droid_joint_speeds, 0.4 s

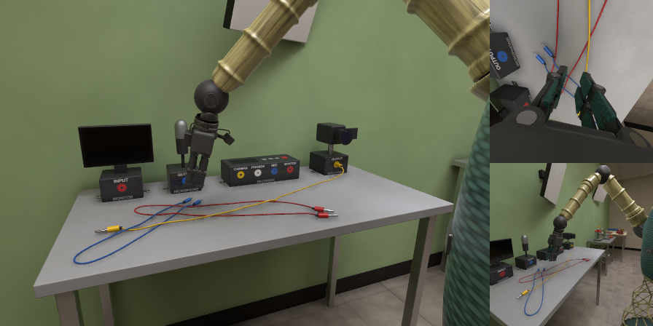R joints 142 6 19 105 -40 -28 1, 787 -93 121, 28 3 -96, -66 74 -17, 26. Torso joints 546. Base. Camera 209 443 372, 58 -77 -26, -80 -60 0

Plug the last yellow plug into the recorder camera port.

[-0.24, -0.19, 0.29, -0.40, 0.01, -0.14, -0.20, 0.77, 0.001, 0.000, 0.000, 0.000]
